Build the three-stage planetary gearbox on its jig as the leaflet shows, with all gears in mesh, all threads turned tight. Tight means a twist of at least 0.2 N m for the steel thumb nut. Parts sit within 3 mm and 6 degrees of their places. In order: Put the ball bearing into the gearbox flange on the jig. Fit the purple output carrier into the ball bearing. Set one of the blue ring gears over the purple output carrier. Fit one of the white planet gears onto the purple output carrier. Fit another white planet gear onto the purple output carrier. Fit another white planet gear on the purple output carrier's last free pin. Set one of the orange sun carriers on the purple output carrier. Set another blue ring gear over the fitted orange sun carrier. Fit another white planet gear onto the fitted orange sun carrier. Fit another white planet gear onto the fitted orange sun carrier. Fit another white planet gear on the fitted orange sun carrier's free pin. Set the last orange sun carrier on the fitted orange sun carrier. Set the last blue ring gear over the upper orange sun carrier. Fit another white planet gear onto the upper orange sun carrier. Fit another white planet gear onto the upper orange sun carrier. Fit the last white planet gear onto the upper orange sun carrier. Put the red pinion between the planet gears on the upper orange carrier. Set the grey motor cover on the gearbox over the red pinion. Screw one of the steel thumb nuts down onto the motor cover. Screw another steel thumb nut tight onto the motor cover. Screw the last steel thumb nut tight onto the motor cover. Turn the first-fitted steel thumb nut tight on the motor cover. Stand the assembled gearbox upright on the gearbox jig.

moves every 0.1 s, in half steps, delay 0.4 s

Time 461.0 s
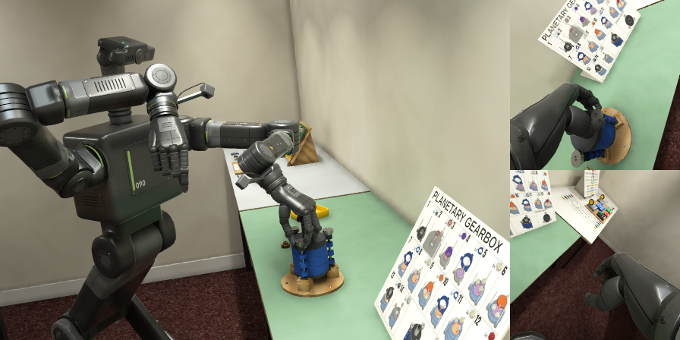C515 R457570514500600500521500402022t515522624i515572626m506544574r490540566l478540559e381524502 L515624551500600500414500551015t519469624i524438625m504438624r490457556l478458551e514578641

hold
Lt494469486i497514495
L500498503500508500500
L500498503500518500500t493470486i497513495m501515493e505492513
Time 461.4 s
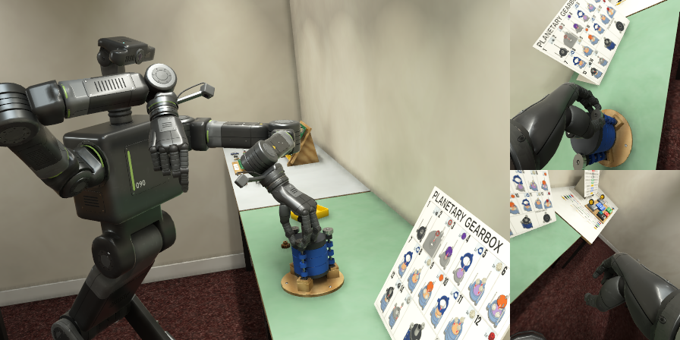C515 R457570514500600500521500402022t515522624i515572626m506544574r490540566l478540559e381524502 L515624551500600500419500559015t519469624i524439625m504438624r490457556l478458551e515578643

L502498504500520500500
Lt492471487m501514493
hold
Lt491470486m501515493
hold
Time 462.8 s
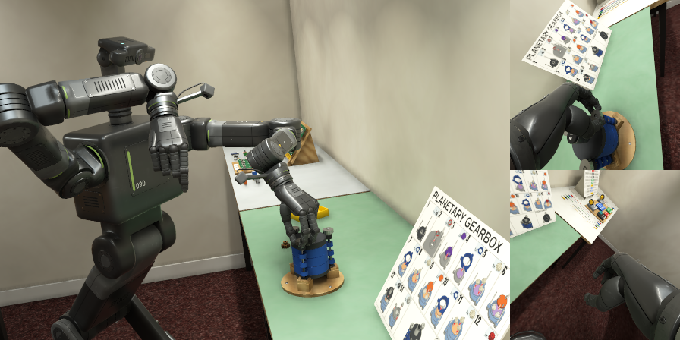C515 R457570514500600500521500402022t515522624i515572626m506544574r490540566l478540559e381524502 L515624551500600500433500574015t519468623i523440624m505437625r490457556l478458551e516577647

Lt498494498i500501500m500504499
Lt500501500i500499500m500499500
Lt499501500i499498500
L504502504500500500500t499501500i500497500m500498500
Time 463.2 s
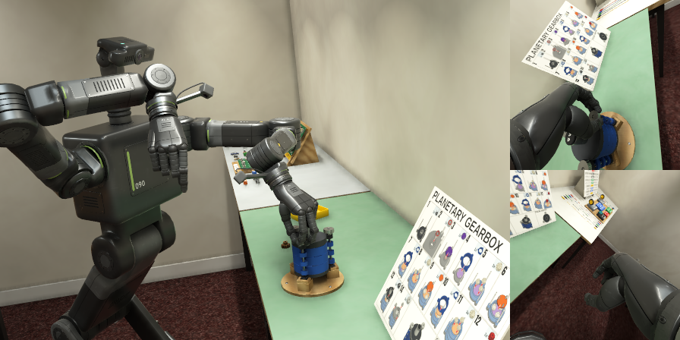C515 R457570514500600500521500402022t515522624i515572626m506544574r490540566l478540559e381524502 L514624550500600500434500575013t515468623i523445623m505435625r490457556l478458551e516577647

Lt498501500i500497500m500497500
Lt498506500i500492501m500494500r500501502l500501501
L502500504t497507500i500489501m500496500r500502504l500502504
Lt498506500i500489501m501498500r500502507l501503504
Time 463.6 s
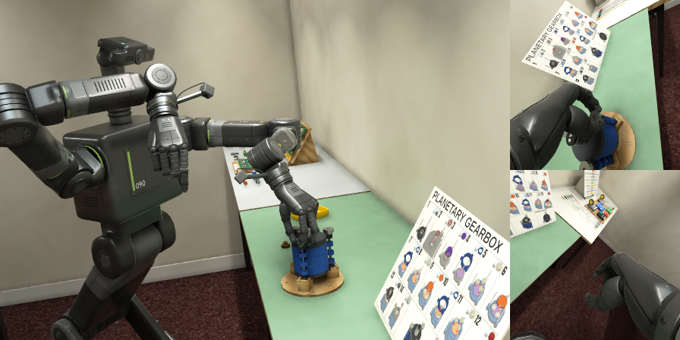C515 R457570514500600500521500402022t515522624i515572626m506544574r490540566l478540559e382524502 L514624551500600500434500575017t517470624i523443623m505435625r490457556l478458551e516577647

Lt499502500i501494501l501501505
Lm501500500
Li500501501r500500502l500500502
Li500501500r500500502l500500502
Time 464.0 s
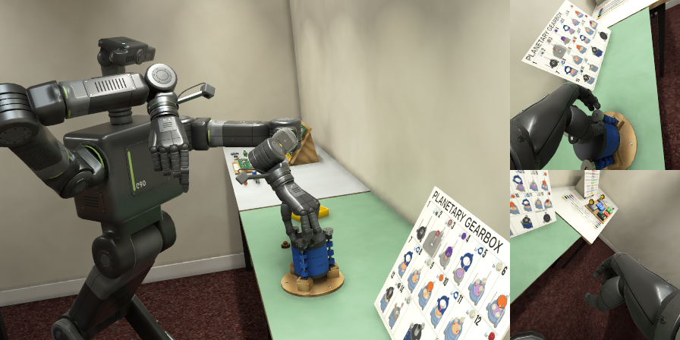C515 R457570514500600500521500402022t515522624i515572626m506544574r490540566l478540559e382524502 L515624551500600500434500575031t515477624i523433624m505429625r490459558l478460553e516577647

Lr500500502
Lr500500502l500500502
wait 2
Ll501500501
hold
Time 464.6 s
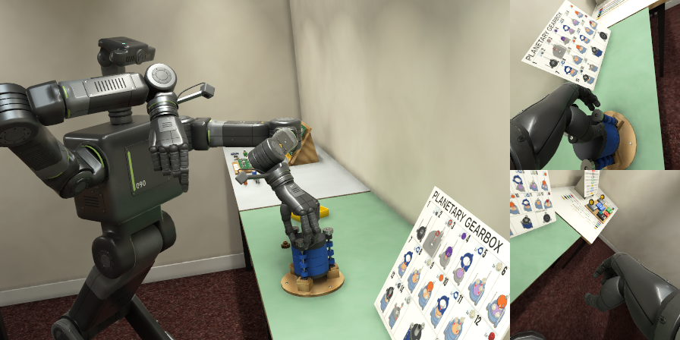C515 R457570514500600500521500402022t515522624i515572626m506544574r490540566l478540559e381524502 L515624551500600500434500575033t515478624i524429625m506429625r490459565l478461558e516577647

hold
L500486503
L500472503500498500500
L503456506500488500500
L507446510500474500500
L519448518500456500500
L530458526500442500500e497470483
L539472532500434500500e495476482
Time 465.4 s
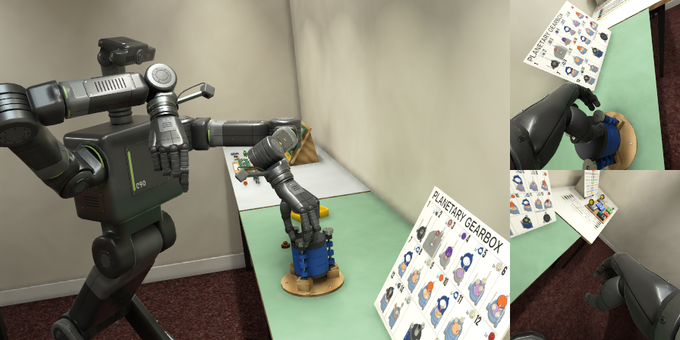C515 R457570514500600500521500402022t515522624i515572626m506544574r490540566l478540559e381524502 L515622551500600500433500575033t515478624i524429625m506429625r490459566l479461560e516576647

L542482535500430500500e494484477
L542492535500430500500e494492477
L542500535501432499500
L540510533501436499500
